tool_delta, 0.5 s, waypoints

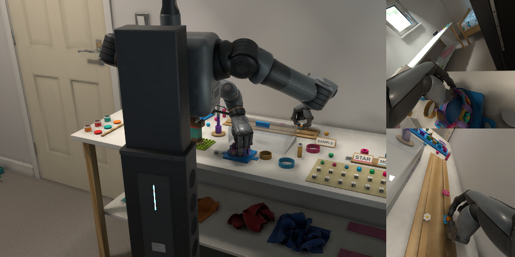R 459 705 1717, 0 100 1, -57 -1 82, 2, tips 15 31 108, 25 55 110, 6 45 63, -14 43 57. L 159 687 1438, 4 99 -13, -28 14 95, 0, tips 17 -37 123, 24 -56 125, 6 -45 63, -14 -43 56. Base. Camera 725, -1 38 93, 100 3 0

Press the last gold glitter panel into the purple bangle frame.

R500500500500500500507t500494500i501507500m500500502r500500502 L500500500t504490497i499509496m500500500r500500500 B500500500
